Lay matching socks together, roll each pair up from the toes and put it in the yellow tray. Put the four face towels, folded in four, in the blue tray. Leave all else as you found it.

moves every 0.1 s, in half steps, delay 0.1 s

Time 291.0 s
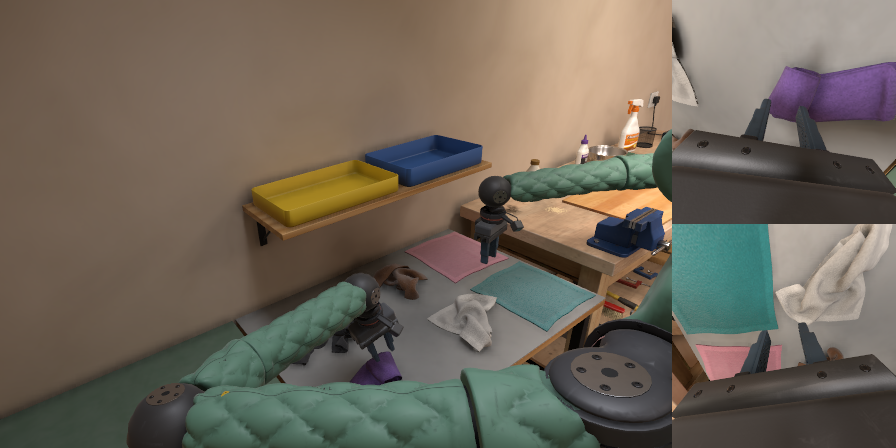C526 R606674536500600500429500430040e731608528 L520696466521597512415524454041e439623353

L533496515486504529500
L520494508491502518500
L507496499497500507500
hold
L499498497
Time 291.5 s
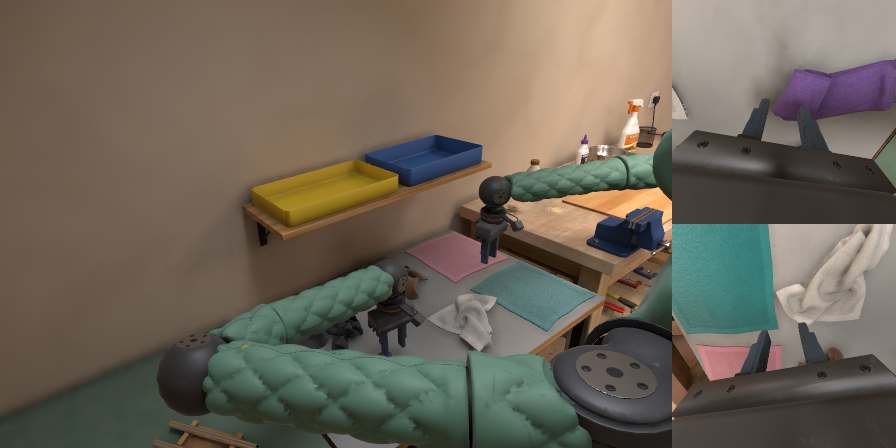C526 R606674536500600500429500430040e731607528 L526696469504600503411505454041e442618373

hold
hold
hold
L503498499
hold
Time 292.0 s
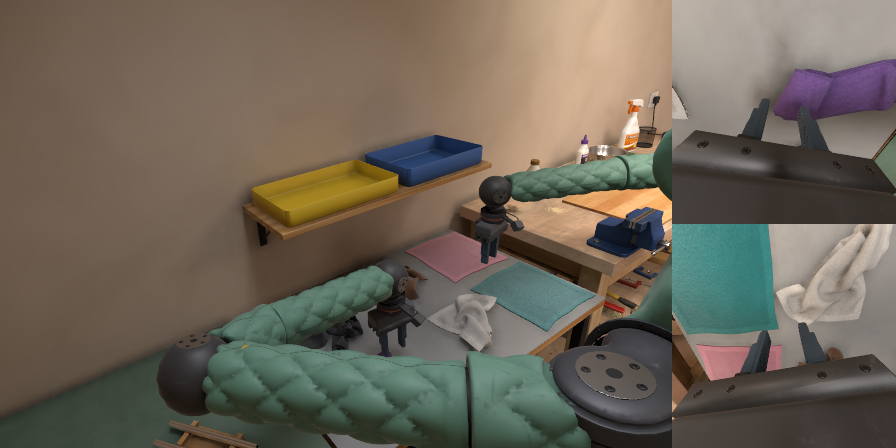C526 R606674536500600500429500430040e732607528 L526696469504600503411505455041e442618373

hold
L499498497
L499498497498500499500
L498508499496504505500
L497522501493510517500
L496534500489516526500
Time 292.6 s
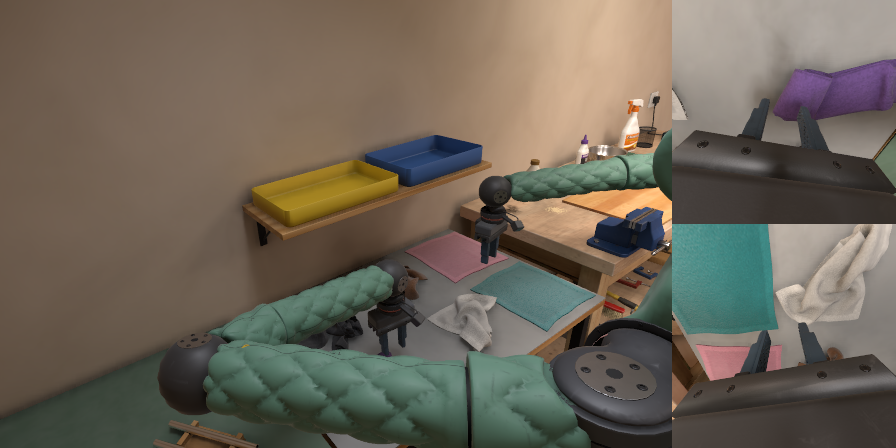C526 R606674536500600500429500430040e731607528 L526697469503600502411504455041e443618375

L495538502488516530500
L496536500491512522500
L499528497495506511500
L500524496e510512519
L499524497e506508513
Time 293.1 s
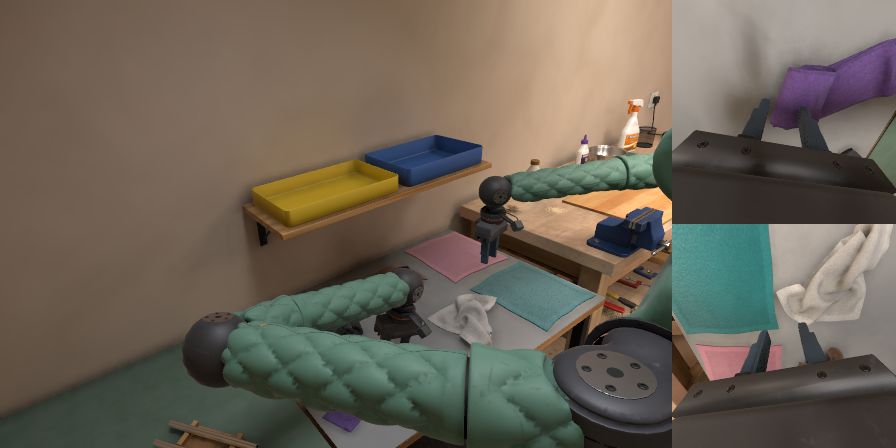C526 R606674537500600500429500430040e731607528 L525706470484599495407483466041e447619387

L499524497e506514511
L501524498
L499518497500500500495
L497508497501500498500
L495504496502500496490
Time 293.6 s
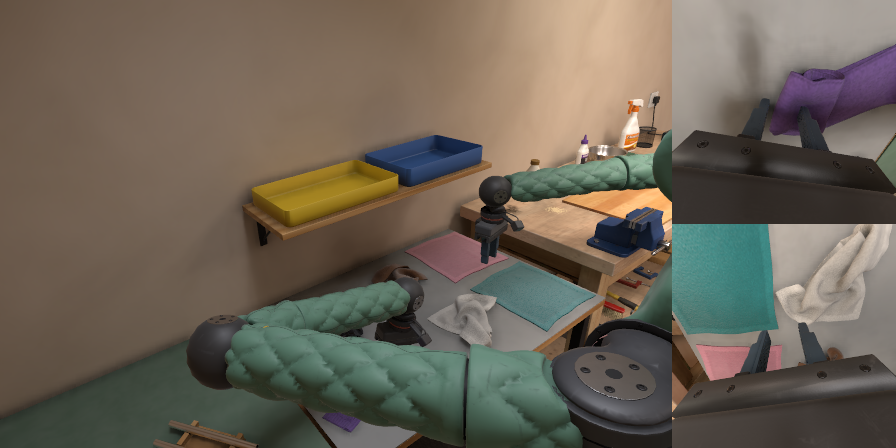C526 R606674536500600500429500430040e731608528 L525712470484598494408483466041e448621389

L495506496
L495506496502500496495
L495506496502500494500
L495506496502502494495
L493506495
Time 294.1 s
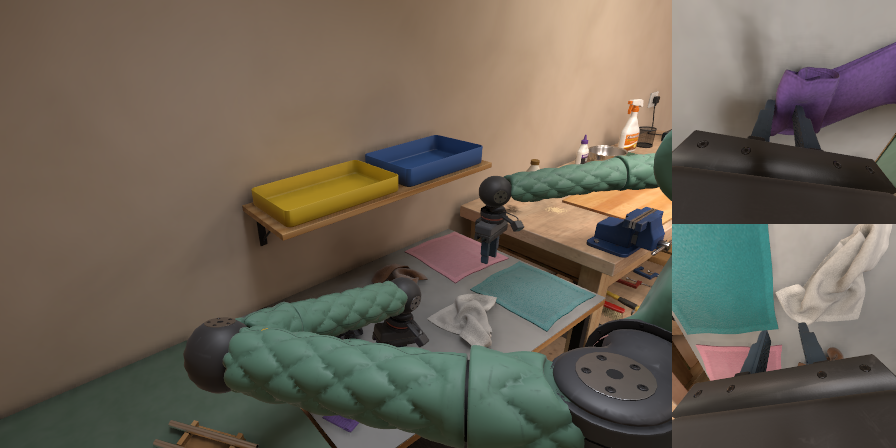C526 R606674536500600500429500430040e731608528 L524712470485599495407484466027e447621387

L495508496504500495495
L495508496
L495508496502500496494
L493508495502500496500
L494508493502500494496
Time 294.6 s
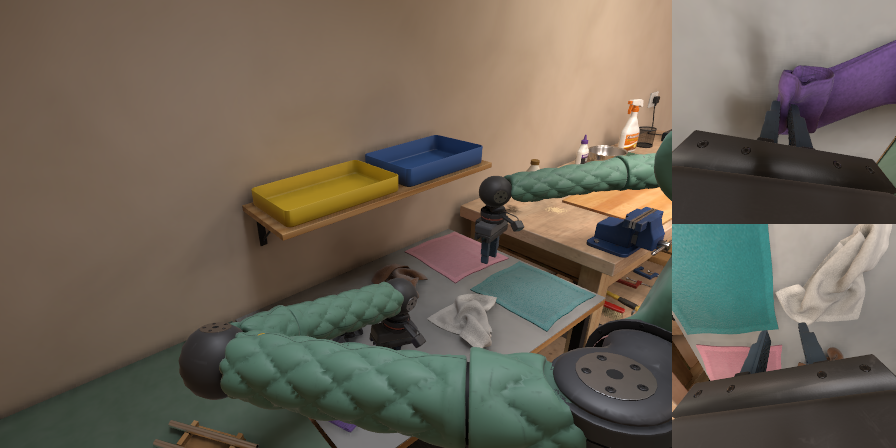C526 R606674536500600500429500430040e731608528 L523712469487599496407487466013e446621384

L494510493
L493510495502500496495
L493510495501500498495
L496510494
hold
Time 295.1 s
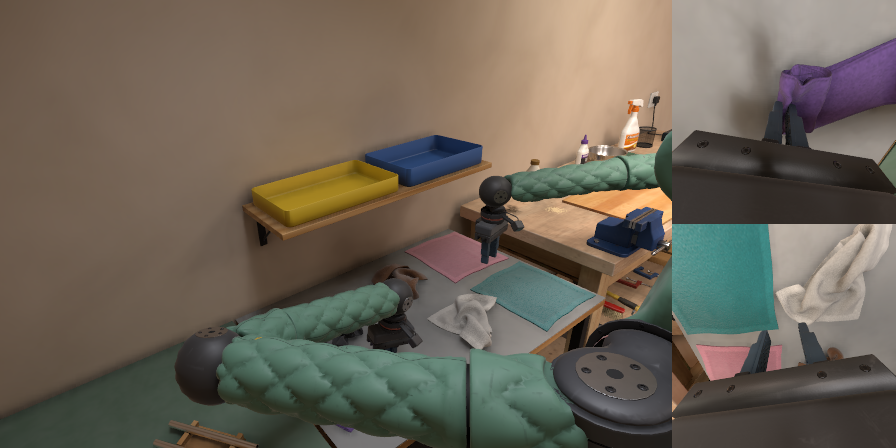C526 R606674536500600500429500430040e731608528 L521711469490599496407489466007e445622381

hold
hold
L497500492506494490500
L493492491510488480500
L492486488512486475500
L493478491512484475500
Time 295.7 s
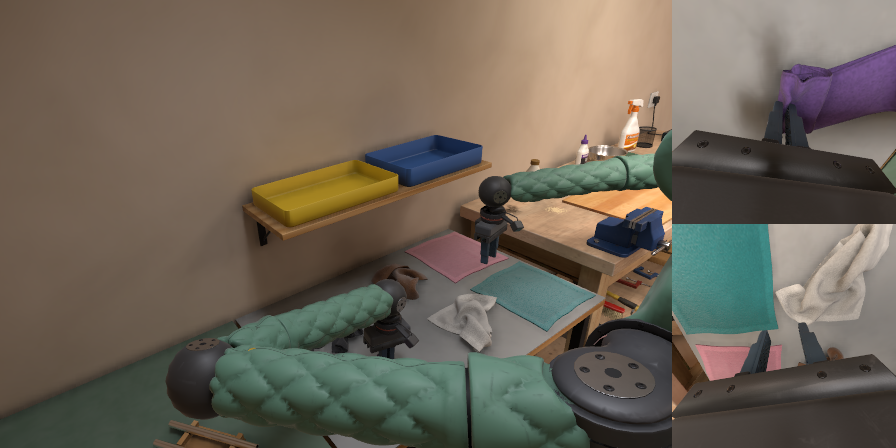C526 R606674536500600500429500430040e731608528 L520710468498600500408499461007e444623376

L495474491512484475500
L495476491512486477500e488506443
L492478488513486477500
L487480484513484477500
L484482481516484476500
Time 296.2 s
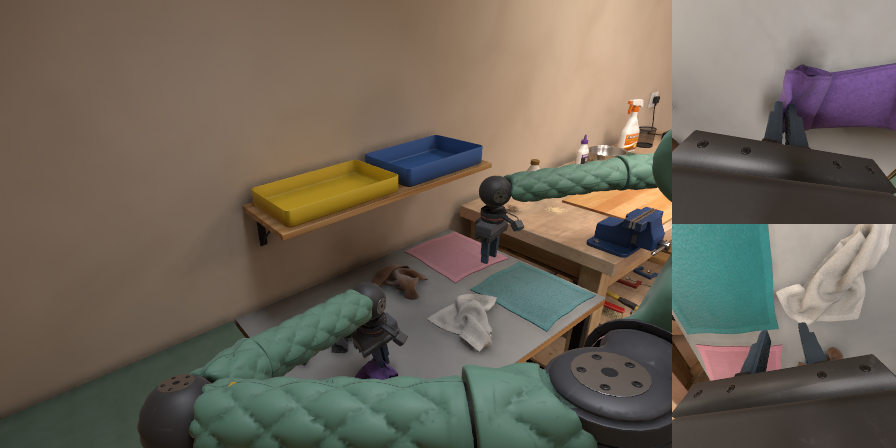C526 R606674536500600500429500430040e732608528 L519705466519597512416522450006e440624359

L484482481516484476500
L484482481516484476500
L484484481515484478500
L484490481517484479500
L485498479516486481500
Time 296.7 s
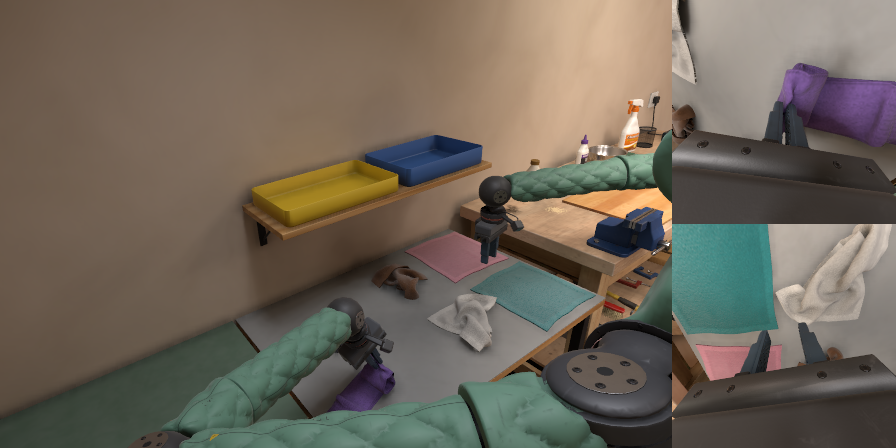C526 R606674536500600500429500430040e731608528 L514701462535589530431546443006e438627337

L485500479518486483500
L482502480518486483500
L480502479518486482500e509506441
L481502477516486481500e508500443
L483506478515486484500e510506450
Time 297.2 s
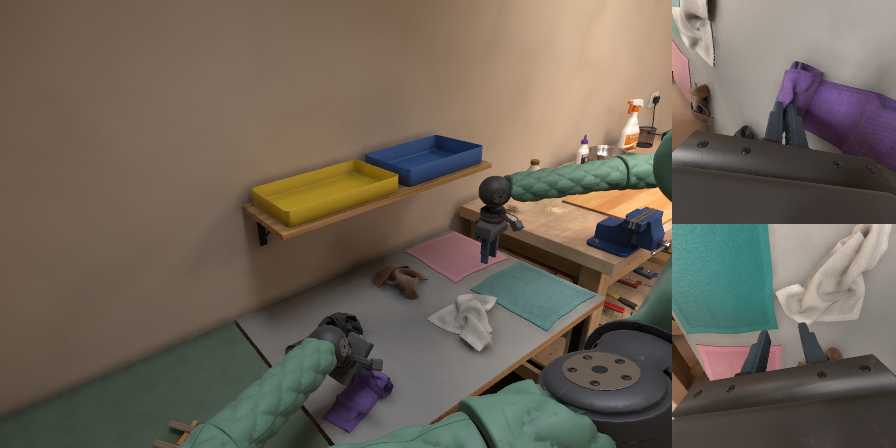C526 R606674536500600500429500430040e731608528 L509701456543577547448564444006e440629318

L484510481516488487500e510510454
L484512481518488488500
L484512481516488487500
L488512482513490490500
L489510485509492495500
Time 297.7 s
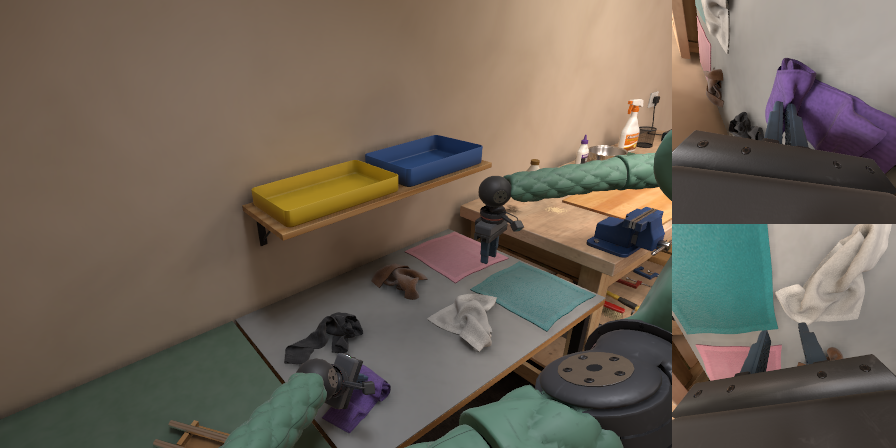C526 R606674536500600500429500430040e731607528 L505705451546564562462577449006e443630304

L491508485507494494500
L493508486507496494500
L493504491
hold
hold
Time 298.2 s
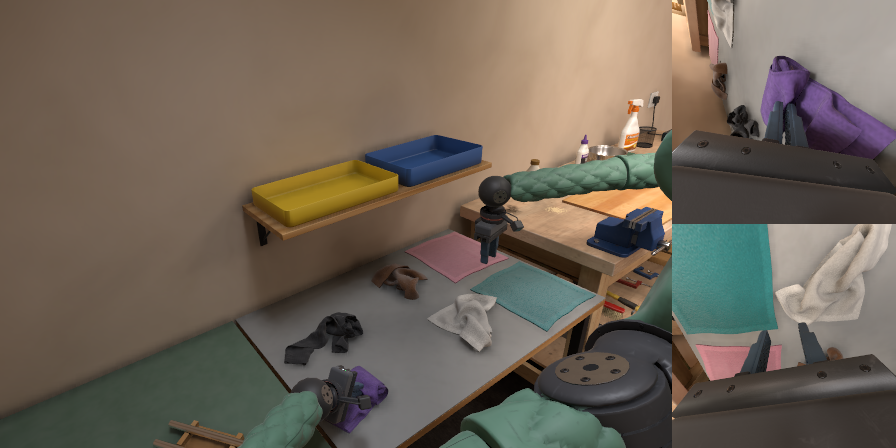C526 R606674536500600500429500430040e731607528 L502707449546558567467581452006e445630298

hold
hold
hold
L505496498
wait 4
L502494501500500500510
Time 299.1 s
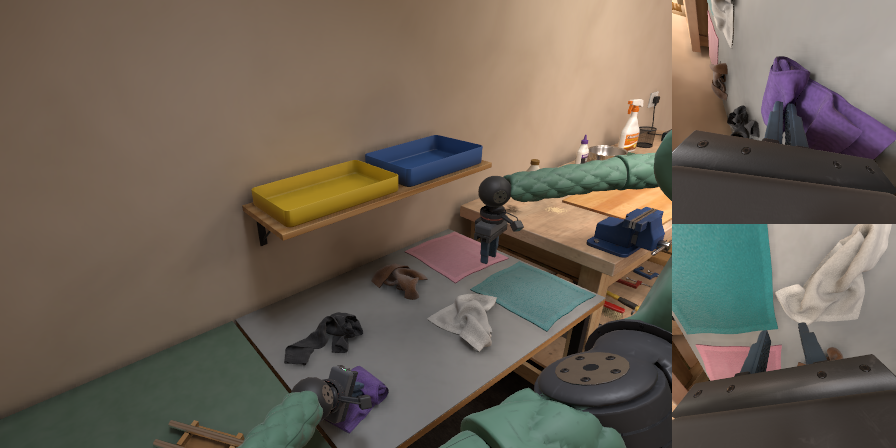C526 R606674536500600500429500430040e731607528 L503707448546558567467581452006e445630298

L504492502500500500509
L504492502
L504492502500500500507
L506492502
L504492502500500500503
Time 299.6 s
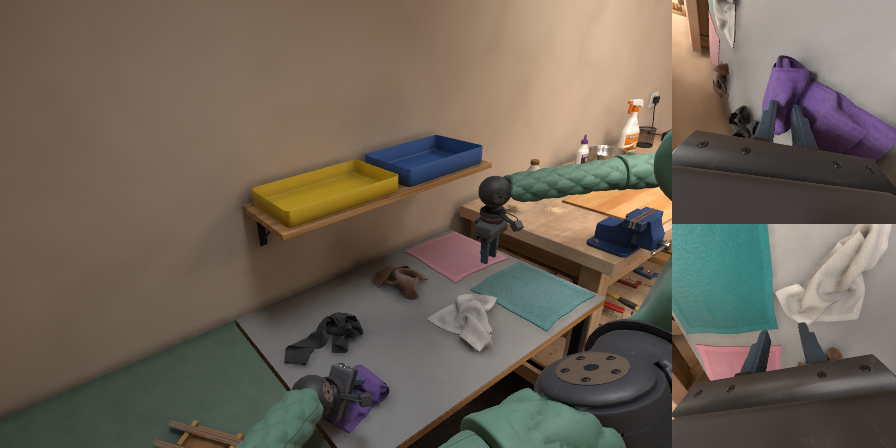C526 R606674536500600500429500430040e731607528 L503706449546558567467581452022e445630298

L497492492
L490492483499500502500
L488492476497500503500
L488494476
L487494478497500501500
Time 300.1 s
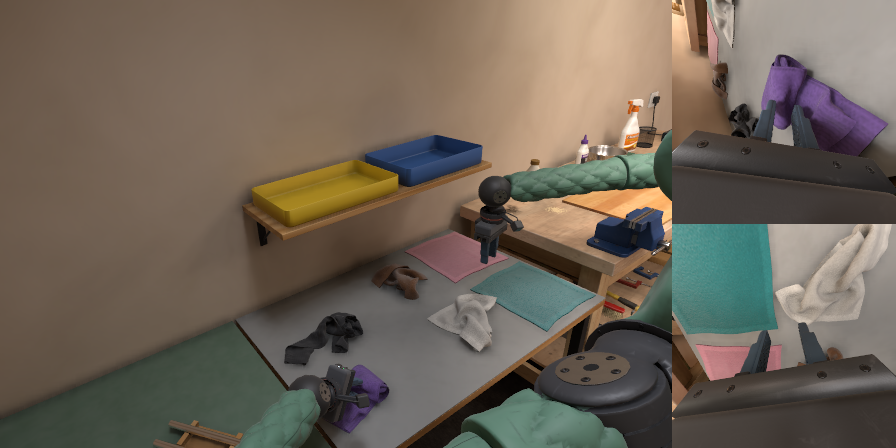C526 R606674536500600500429500430040e731607528 L501704446545560566466580450024e445629295

L489492478497500503504
L497486490488500508500
L504478502479500515506
L507474509474500517500
L507474509473500519503e482492555
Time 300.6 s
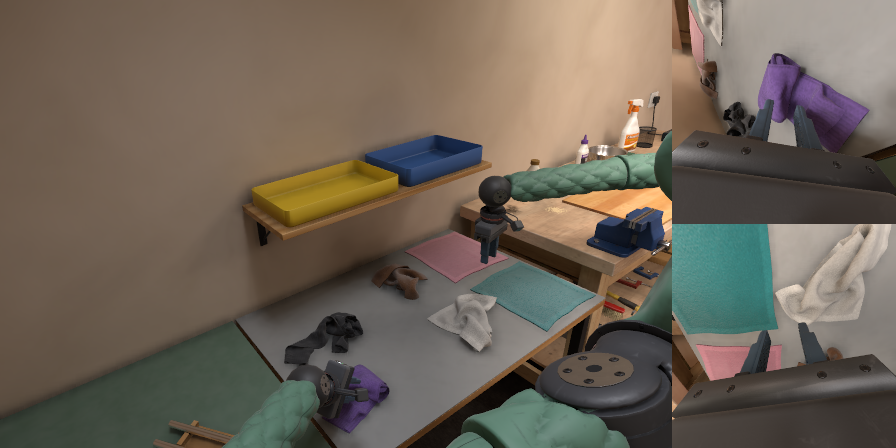C526 R606674536500600500429500430040e731607528 L499701443540570559460571442030e445626294

L507474509474500517500e480488559
L507474509473500519504e480490565
L514482514473502519500e480500580
L520490521472504521505
L523494524472506521500
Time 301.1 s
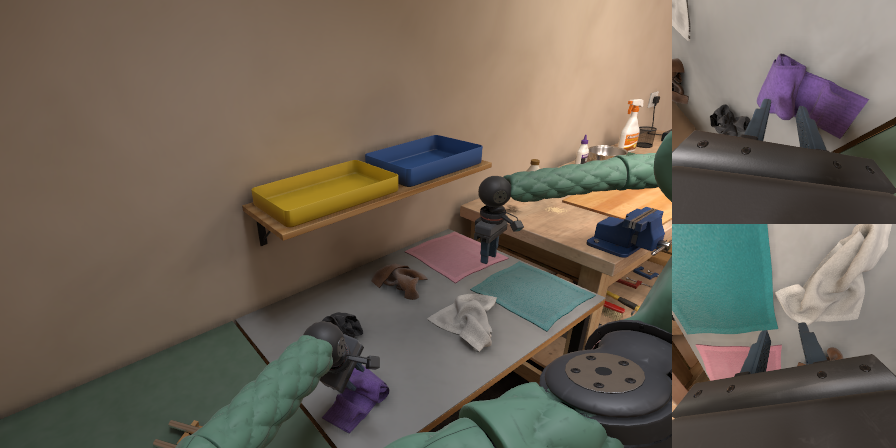C526 R606674536500600500429500430040e731608528 L501696447527588539450548428042e441623308

L523496524472506521504
L521494524472506521500
L521492524472506521505
L519492523472506521500
L520492521475506520500
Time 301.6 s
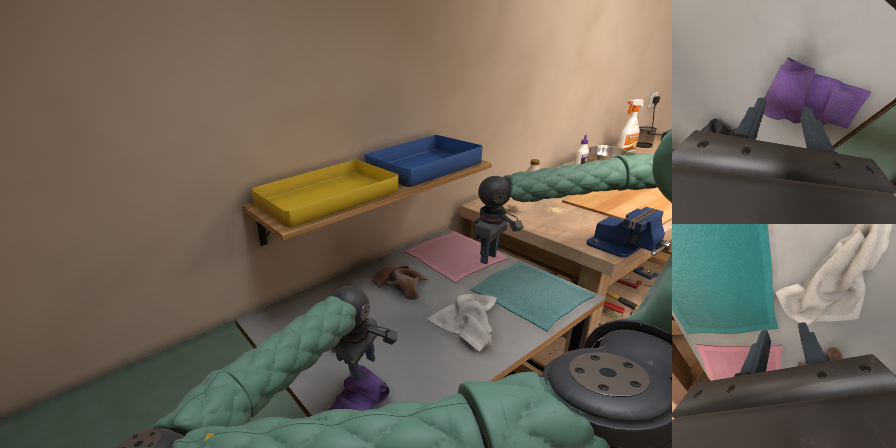C526 R606674536500600500429500430040e731608528 L507695453511598515440518422051e438623335

L512494513484504513500
hold
hold
hold
hold
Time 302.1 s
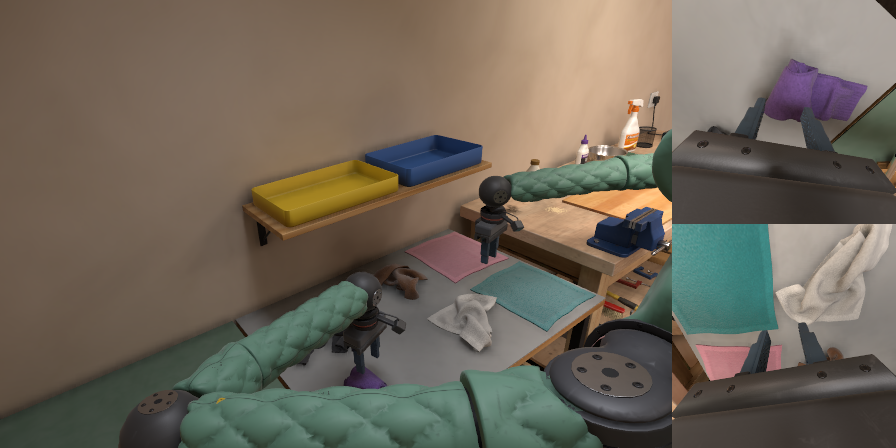C526 R606674536500600500429500430040e731608528 L509695456503600505437506423051e438621349

hold
hold
L499498497
L499498497
hold
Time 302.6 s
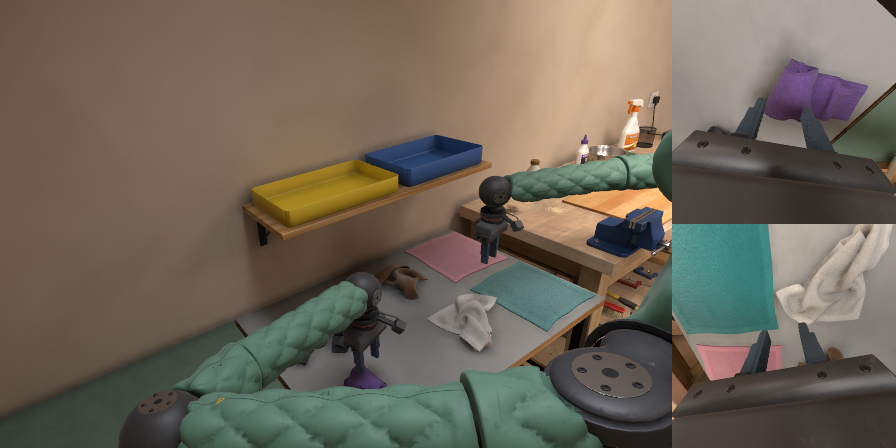C526 R606674536500600500429500430040e731608528 L508695456504600505437506423051e438622349

hold
L504516502490504509500e503496545
L509532506480510518500
L513540512476514521500
L513538510479514520500
L507534503487508512500
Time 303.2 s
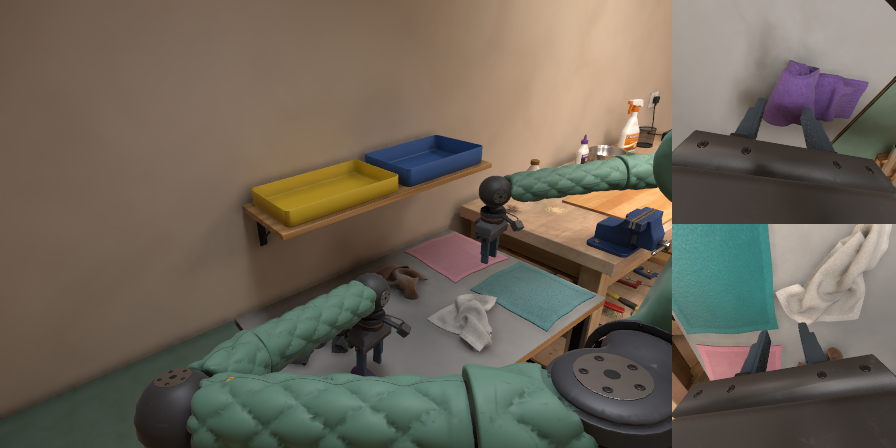C526 R606674536500600500429500430040e731608528 L510701457494600494432491427051e440621361

L503528497496504505500
L498526495
L500524496
L501526498
L500524500500500500497
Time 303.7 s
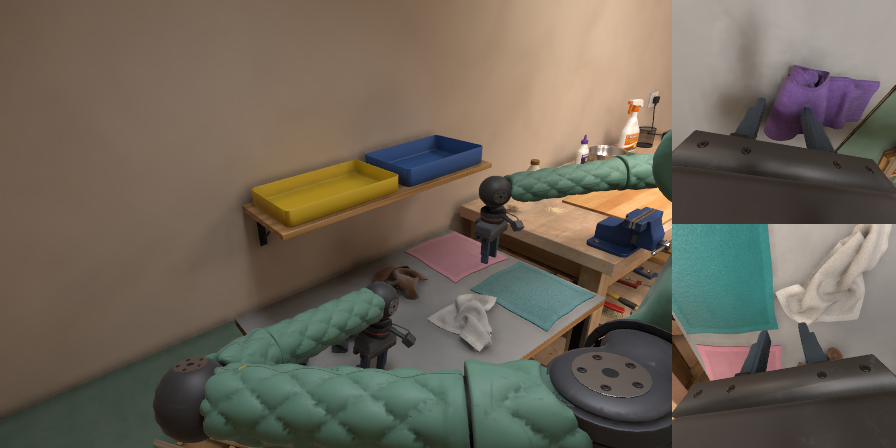C526 R606674536500600500429500430040e731608528 L511709458488599488430483431051e442625368

L499514497
L498508495503500499500
L496508494
L494508493504500495489
L495508491
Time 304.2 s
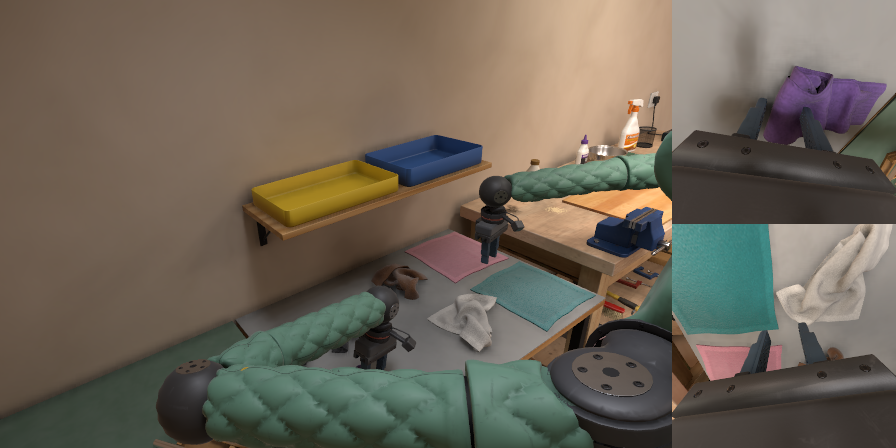C526 R606674536500600500429500430040e731608528 L511711458487598488430483431048e442626368

L497508492504500495494
L497508492
L497510492503500497495
L497510492503500497500
L497510492503500497494
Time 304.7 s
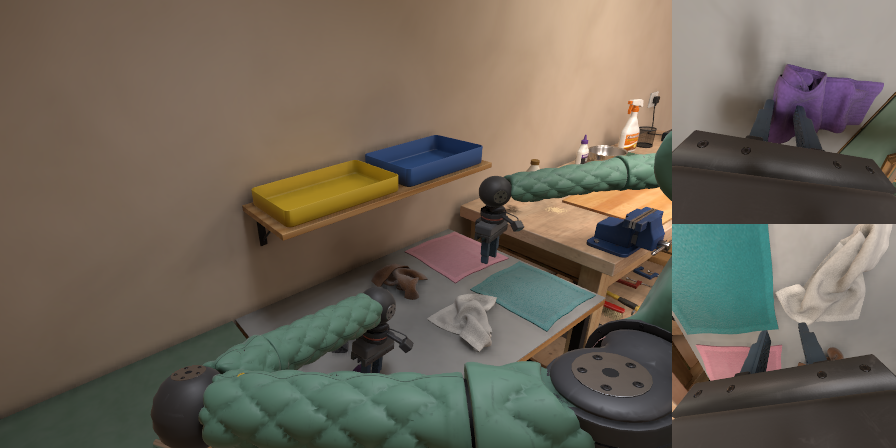C526 R606674536500600500429500430040e731608528 L509711457489599489430485430029e441626365

L495510491503500497500
L497510492503500497493e499502493
L497510492503500497500
L497510492503500497493
L495510491
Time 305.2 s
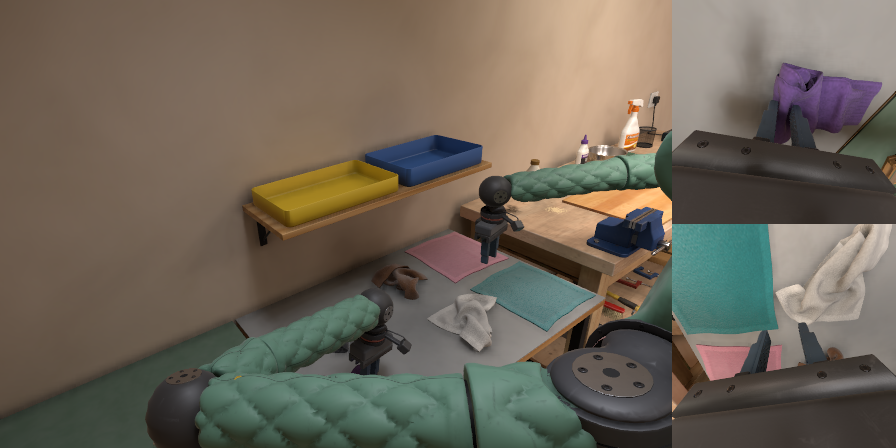C526 R606674536500600500429500430040e731608528 L508711456490599491430487430019e441625362

L495512491502500496494
L495510491502500496500
L495510491503500497494
L495510491503500499494
L496510490501498498495
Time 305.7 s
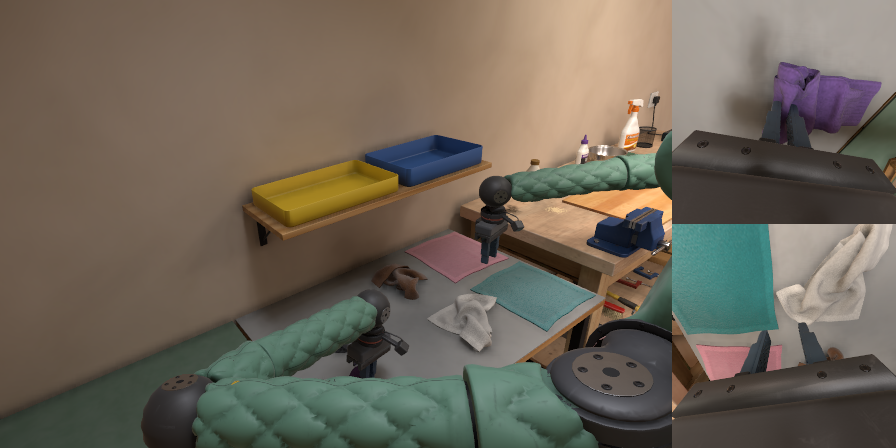C526 R606674536500600500429500430040e731608528 L507710455492599493429490430011e440625359

L497512492500498500495
L497512492500500500495
L499510493
hold
hold
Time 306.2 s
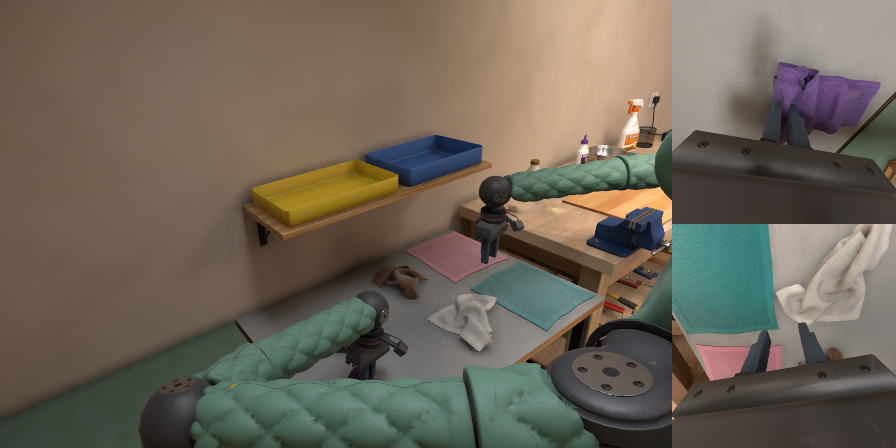C526 R606674536500600500429500430040e731608528 L507710455493600494429490430010e440625358

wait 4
L495502491507496492500
L494492489514494486500
L493484484518492482500
L494478487520492482500
L494474489520492482500
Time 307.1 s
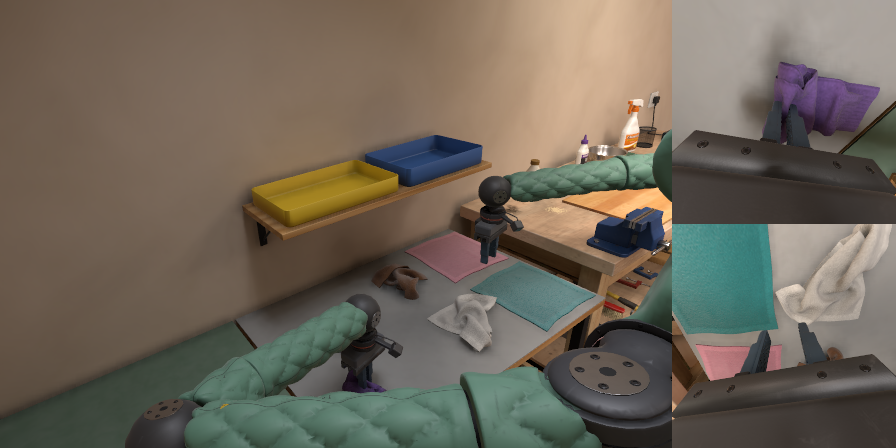C526 R605674536500600500429500430040e731608528 L506708453503600503433504426009e439626349

L496476490520492482500
L493476486520492482500
L489478480520492482500
L486478477522492483500e505496420
L486482477522492483500e507492425
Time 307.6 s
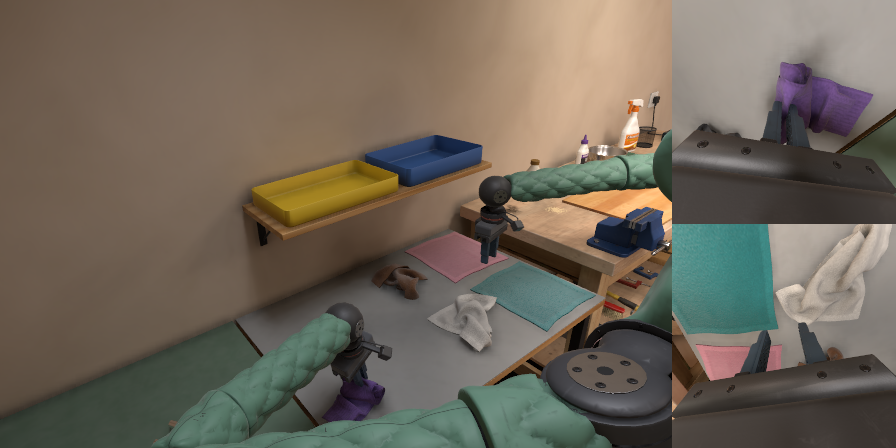C526 R606674536500600500429500430040e731608528 L504702450517596522440527425009e438626329

L487480478522492483500
L486480477522492483500
L483490472526492483500
L480498464529490482500
L478502459530490480500
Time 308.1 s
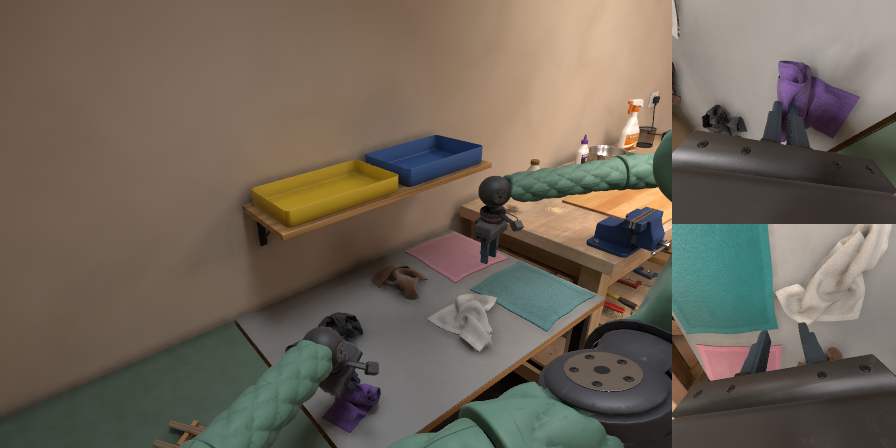C526 R606674536500600500429500430040e731608528 L499699443528586543452552429009e441624306

L477500461530490480500
L478504463526492483500
L483508467520494487500
L485512468517494490500
L485510468516494492500
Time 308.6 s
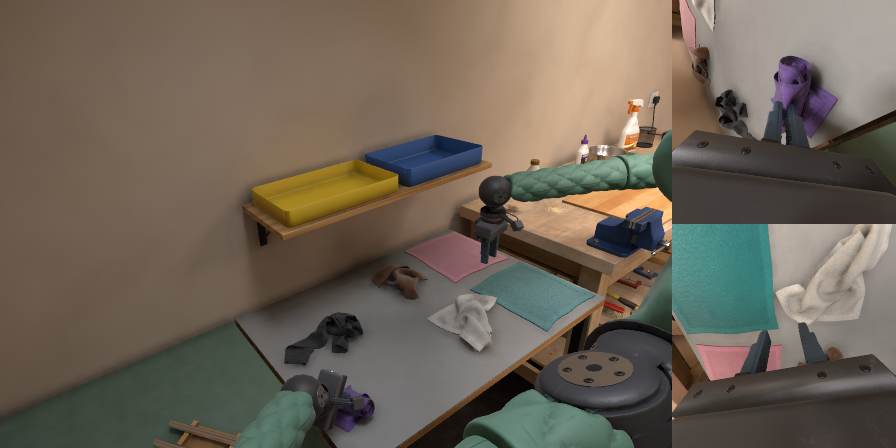C526 R606674536500600500429500430040e732608528 L493702436536569564466573440008e448622285

L488508467514496493500
L489506469509498493500
L490506472507500494500
L489506474506500496500
L492504477
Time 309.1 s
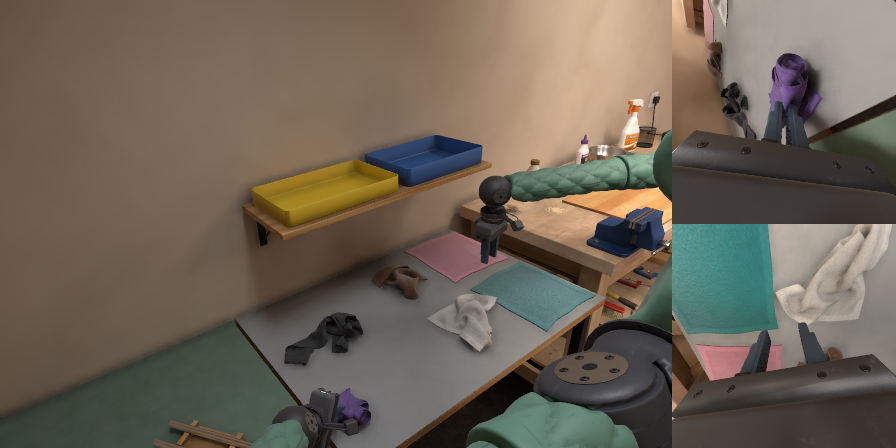C526 R606674536500600500429500430040e732607528 L490705431537559572473581448008e451621278

hold
hold
hold
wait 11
L503498493
L505498498
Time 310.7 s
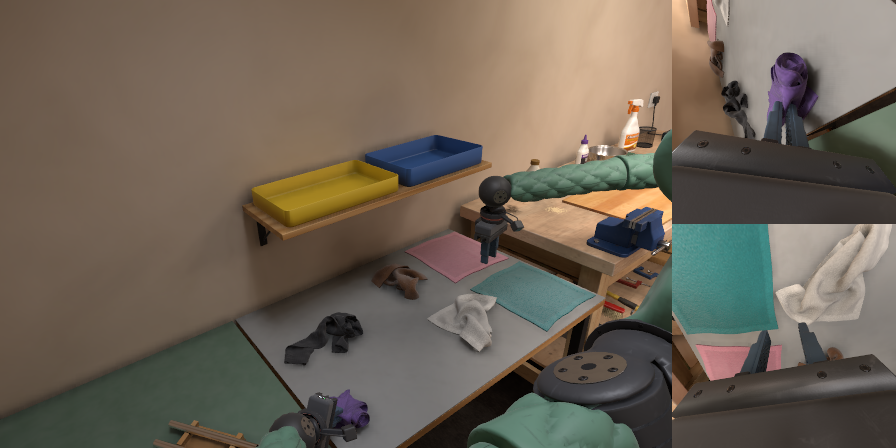C526 R606674536500600500429500430040e731608528 L489706430536557573474582449008e452620276

L506500500
L506500502498502499505
L504498502
L504494500497500501509
L506492502497500501500
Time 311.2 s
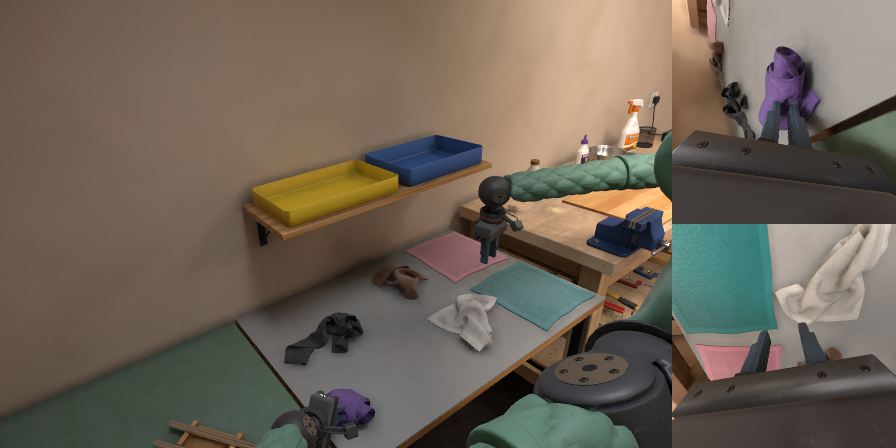C526 R605674536500600500429500430040e731608528 L490706431537558573474582449017e451621278

L505492504498502499508
L504492506
L504492502500500500500
L499492491499500502500
L494492478499500502503
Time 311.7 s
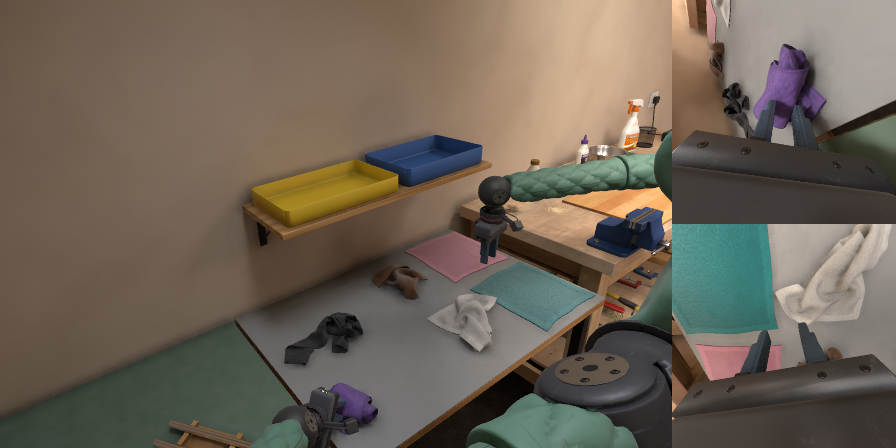C526 R605674536500600500429500430040e731608528 L491705432537558572474581448025e451621279

L490490472497500501500
L488492471497500501500
L489492474497500503500
L490492477495500502507
L498482488487502506500
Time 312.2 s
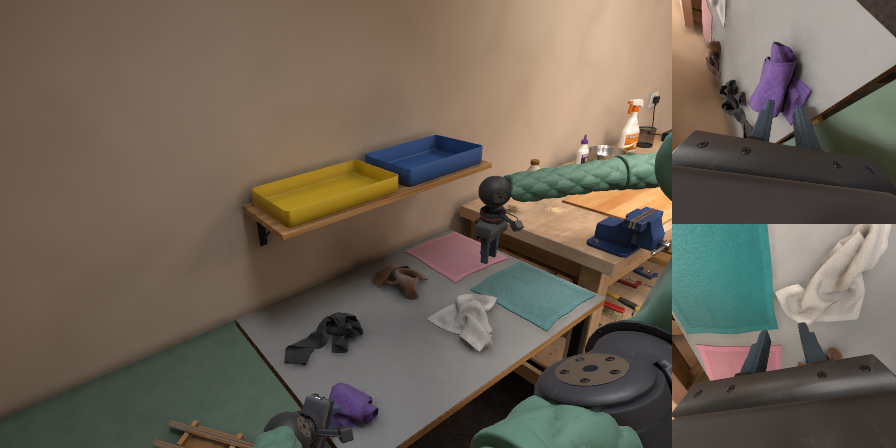C526 R605674536500600500429500430040e731608528 L487703425536561571472579446035e454618273

L503474503478504513505
L506468511472504517500
L506468511472502517506
L506466511472502515500
L506466511472502515511
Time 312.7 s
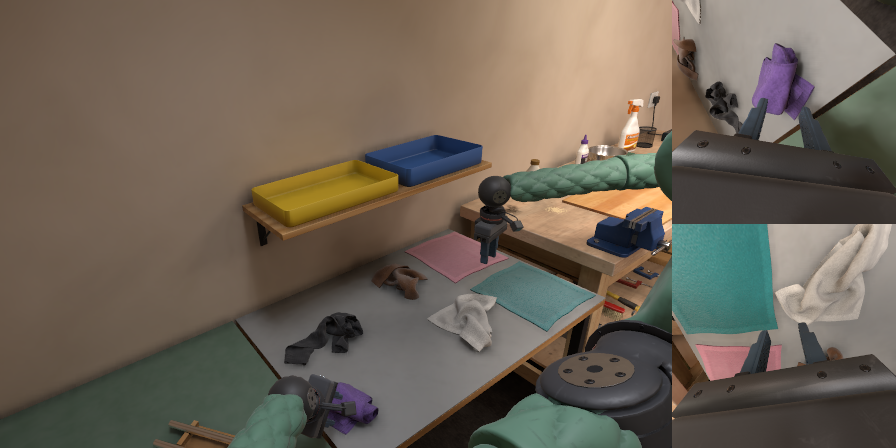C526 R605674536500600500429500430040e731608528 L488697426530578555463563432045e452617276

L511478515472504517500e469510572
L511490520474506517511e467512582
L512496524474508515500e466512588
L513498522474508517511
L514496523474508517500
